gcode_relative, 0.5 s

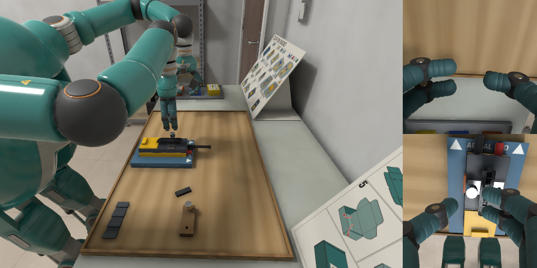R 438 40 117, 0 0 -100, 12 -99 0, 24, tips 0 -21 146, 12 20 147, -12 20 147. L 461 258 115, 0 0 -100, -100 0 0, 25, tips 0 21 129, 12 -20 131, -12 -20 130. Base. Camera 553 -517 430, -4 84 -54, 100 4 -2

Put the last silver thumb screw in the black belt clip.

T1 G91 G1 X12.3 Y-44.1 Z-0.4 A0.0 B-0.1 C18.5 S26.4
T1 M100 (thumb) 0.0 -1.1 0.2
T1 M100 (index) 0.0 1.2 0.1
T1 M100 (middle) 0.0 1.0 0.4
T2 G91 G1 X0.0 Y0.0 Z0.0 A0.0 B0.0 C0.0 S25.2
